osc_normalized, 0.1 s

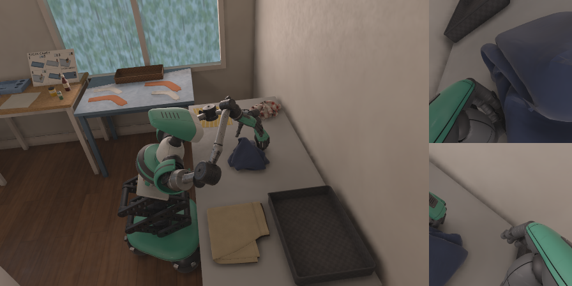R 555 -138 281, 0 0 -100, 100 0 0, 96, tips 15 -12 123, 21 106 124, 4 106 125, -13 107 122, -28 104 102. L 668 45 15, 0 1 -100, -31 95 1, 0, tips 17 -45 122, 22 -58 125, 4 -53 123, -12 -52 122, -28 -54 109. Base. Camera 289 -1300 1173, 6 78 -62, 99 -12 -6

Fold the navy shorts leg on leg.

[0.000, 0.000, 0.000, 0.000, 0.000, 0.000, -1.00, 0.000, 0.000, 0.000, 0.000, 0.000, 0.000, 0.000, 0.000, 0.000, 0.000, 0.000, 0.000, 0.000, 0.000, 0.000, 0.001, -0.001, 0.003, 0.000, 0.000, 0.000, 1.00, 0.002, -0.007, -0.004, 0.000, 0.000, 0.000, 0.000, 0.000, 0.000, 0.000, 0.009, 0.000, -0.001, 0.009, 0.000, 0.000, 0.000, 0.000]
